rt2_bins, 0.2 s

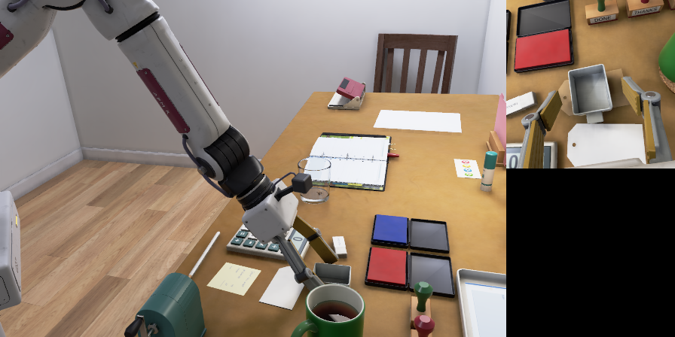R 621 -275 34, 46 -40 -79, -66 -75 0, 91. Camera 256 -791 519, 39 83 -41, 89 -45 -6

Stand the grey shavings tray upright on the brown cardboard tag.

0 120 135 147 128 128 128 94
